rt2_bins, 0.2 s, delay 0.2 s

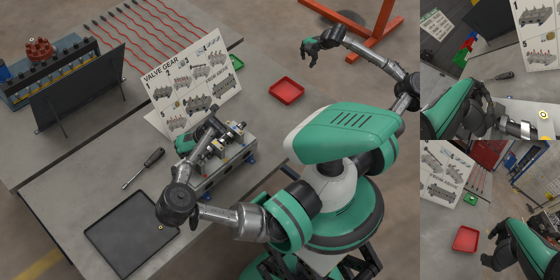R 472 -400 251, -1 0 -100, 97 -26 -1, 22, tips 15 21 124, 16 72 125, 6 44 74, -10 40 66, -21 39 60. L 488 197 154, 0 -1 -100, -77 -64 1, 0, tips 17 -35 106, 20 -56 108, 7 -45 63, -10 -42 56, -22 -42 51. Base. Camera -256 697 1404, 47 -38 -80, -65 -76 -2

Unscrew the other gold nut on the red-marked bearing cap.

0 128 128 128 128 128 128 196 128 128 128 128 128 128 128 128 128 128 128 128 128 128 128 128 127 127 129 127 212 254 129 129 129 128 127 129 128 128 128 128 127 128 128 128 128 128 128 128
